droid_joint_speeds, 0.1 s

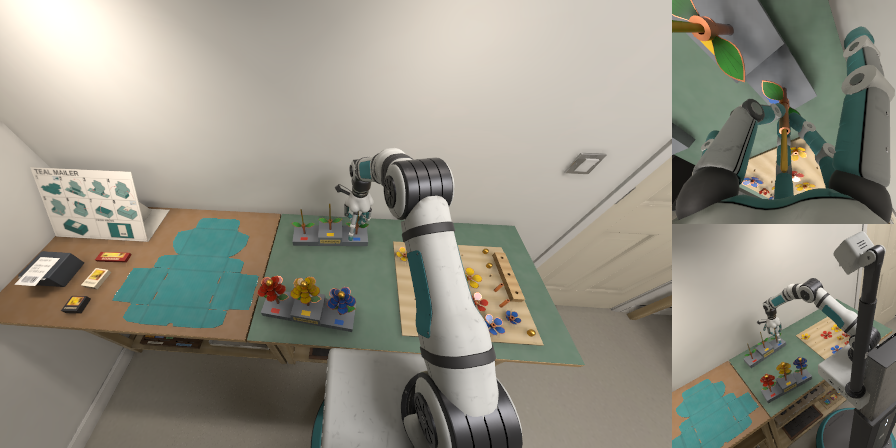R joints -13 54 74 0 52 100, 696 148 124, 0 0 -100, 6 -100 0, 8, tips 0 -11 146, 94 -31 143, 7 10 147, -7 10 147, -93 -31 143. Torso joints 802. Base. Camera 21 193 894, 64 4 -76, 7 -100 0

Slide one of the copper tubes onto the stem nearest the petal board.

[0.00, 0.00, 0.00, 0.00, 0.00, 0.00, 0.96, 0.000, -0.021, 0.006, 0.000, 0.000, 0.000, 0.011, 0.016, 0.006, -0.010, 0.016, 0.006, 0.000, 0.000, 0.000, 0.000, 0.000, 0.000, 0.00]
